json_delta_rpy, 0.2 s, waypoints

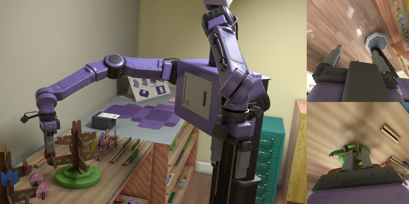R 641 -271 933, -5 0 -100, 3 -100 0, 24. L 333 483 1149, 0 0 -100, 0 -100 0, 94. Base. Camera 922 1194 1560, -44 -86 -27, -90 44 6

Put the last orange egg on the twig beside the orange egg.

{"right": {"position": {"x": -1.4, "y": -2.6, "z": 22.8}, "rotation": {"roll": 0.0, "pitch": 0.0, "yaw": -1.0}}, "left": {"position": {"x": -0.1, "y": -0.1, "z": 0.1}}}
